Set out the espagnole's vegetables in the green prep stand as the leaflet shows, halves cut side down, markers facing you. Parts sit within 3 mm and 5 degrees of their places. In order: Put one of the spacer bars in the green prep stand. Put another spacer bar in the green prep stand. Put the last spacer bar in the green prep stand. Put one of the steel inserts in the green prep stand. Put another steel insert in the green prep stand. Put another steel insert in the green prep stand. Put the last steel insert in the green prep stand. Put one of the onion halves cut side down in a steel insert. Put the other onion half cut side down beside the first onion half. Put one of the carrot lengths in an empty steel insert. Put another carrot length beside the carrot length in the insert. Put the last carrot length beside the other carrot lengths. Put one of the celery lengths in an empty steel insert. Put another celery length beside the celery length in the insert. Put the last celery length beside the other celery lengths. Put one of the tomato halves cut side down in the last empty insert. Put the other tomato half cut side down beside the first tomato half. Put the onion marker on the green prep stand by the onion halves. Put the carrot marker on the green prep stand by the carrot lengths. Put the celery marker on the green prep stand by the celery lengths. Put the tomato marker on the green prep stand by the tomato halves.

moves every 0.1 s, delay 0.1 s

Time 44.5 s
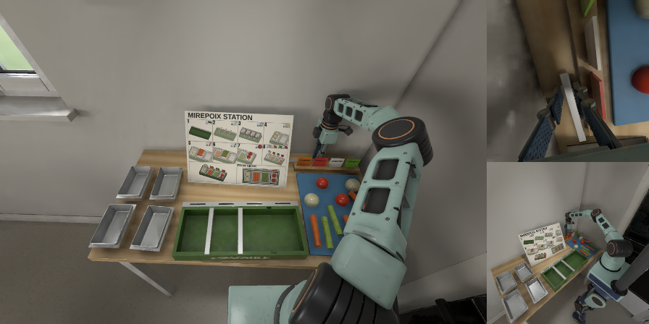C547 R585670417500600500504500400022e584574333

R500504501
R500503500
hold
hold
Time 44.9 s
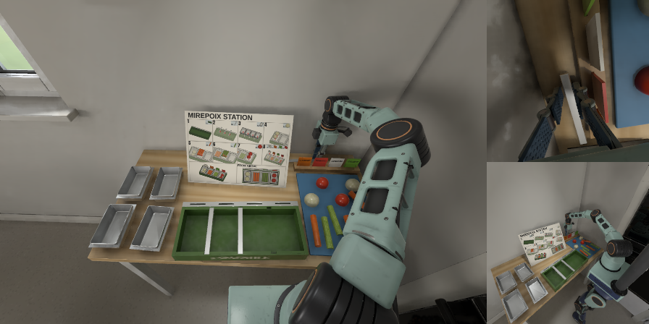C547 R585671417500600500504500400022e583575334

R500500500500500500478
hold
hold
hold
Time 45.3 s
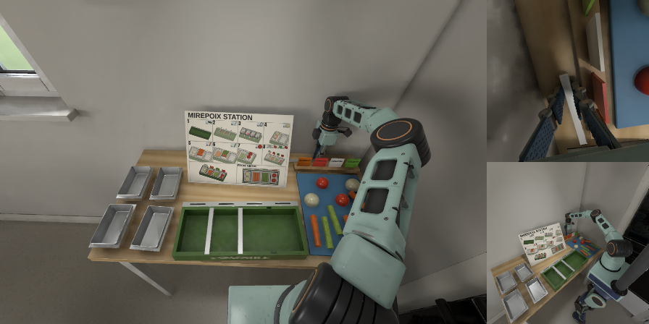C547 R585671417500600500504500400016e583575334

R500500500
hold
hold
hold
R500492500
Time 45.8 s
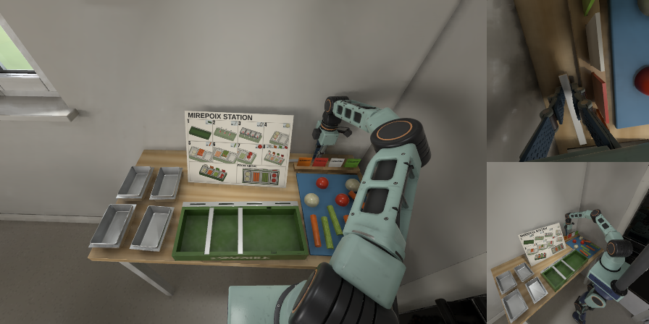C547 R585671417500600500504500400015e583575334

R500484500
R500476500
R501472499
R503465494499502501500
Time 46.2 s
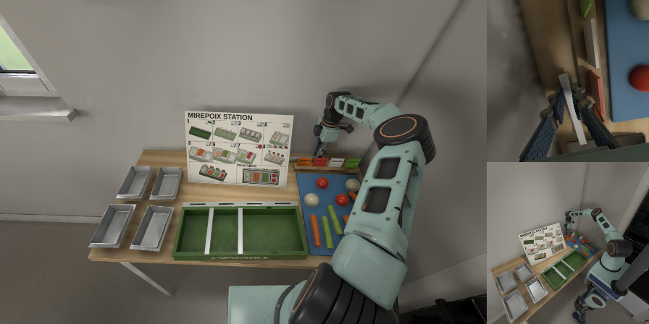C547 R585665417500600500504500400015e583571333

R505463486499505501500e509476485
R509470471498512501500e517472476
R511481459497519501500
R509489453496524502500
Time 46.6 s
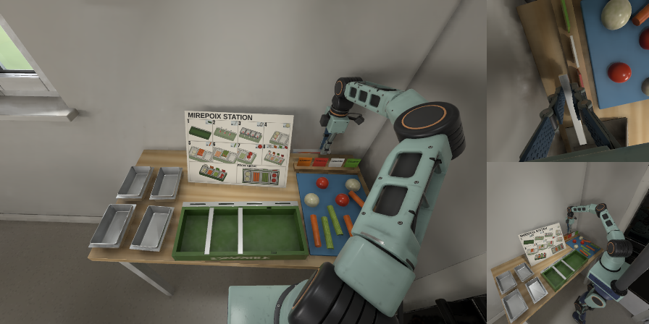C547 R587651410500600499494499400015e588560326

R505493451495527502500
R501496451495528503500
R498497451495527503500e510477468
R496498450495527503500
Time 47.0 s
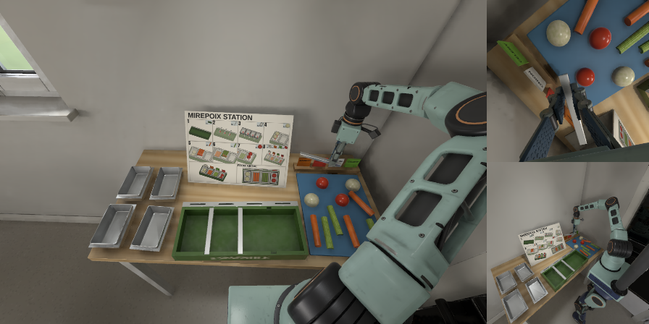C547 R590647390496600495457494410015e593546311

R494498451496527504500
R492499451497528504500
R491499452497527505500
R491499453497527505500
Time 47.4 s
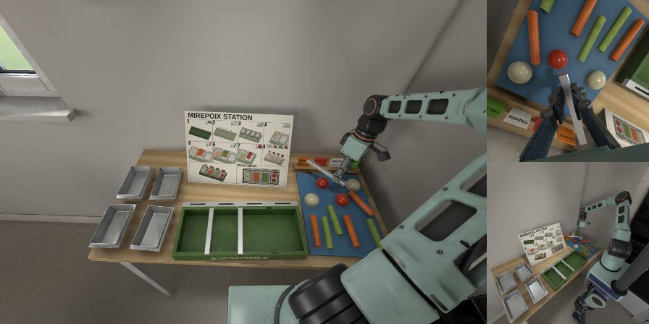C547 R587647368490599493425488435015e595534296

R491500453497527505500e496479464
R490500451498527505500e493479462
R491500452499526505500e489479462
R491501454499523504500e487481465
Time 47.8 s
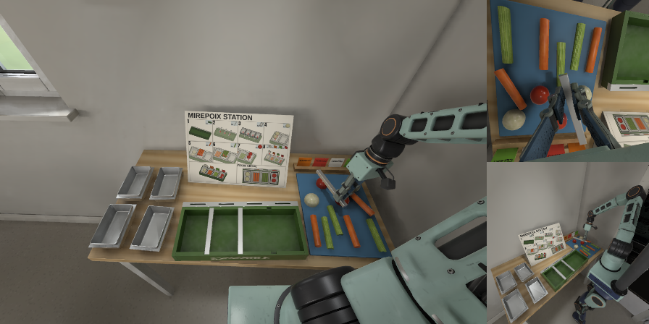C547 R583647347481598497406481471015e592524280

R491503457499518503500
R493507468499510502500
R496510482499504501500
R499507493
